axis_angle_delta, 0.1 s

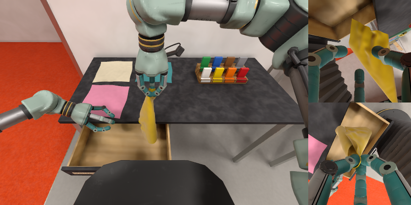R 417 9 1115, 0 0 -100, -100 0 0, 0, tips 0 -8 148, 6 5 149, -5 6 149. L 428 196 917, 0 -85 -53, 100 0 0, 45, tips 0 31 146, 26 -15 147, -26 -15 146. Base. Head 0 49. Camera 104 2 1418, 66 0 -75, 0 -100 0

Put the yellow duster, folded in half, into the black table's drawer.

right position: 0.0 0.0 0.0; rotation: 0.81 -0.46 -0.37 0.1; gripper: 4.2; thumb: 0.0 2.9 -2.0; index: -3.4 -2.0 -3.2; middle: 3.5 -2.2 -3.3
left position: 0.0 -0.7 -1.2; rotation: -1.00 -0.07 -0.03 4.3; gripper: 4.5; thumb: 0.0 0.0 0.0; index: 0.0 0.0 0.0; middle: -0.1 0.0 0.0
